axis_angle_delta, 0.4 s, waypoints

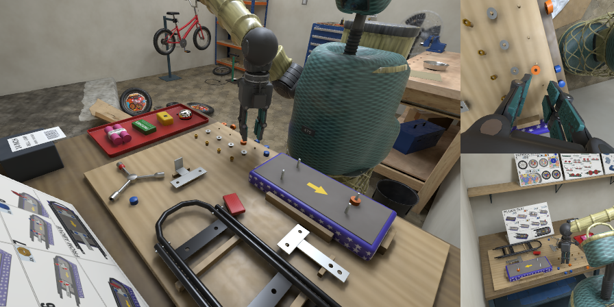R 522 -2 75, 0 0 -100, -87 49 0, 32. Camera 978 428 415, -55 -62 -56, -77 64 5

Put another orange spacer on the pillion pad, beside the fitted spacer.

position: -0.1 -3.3 -1.0; rotation: -0.07 0.05 1.00 3.9
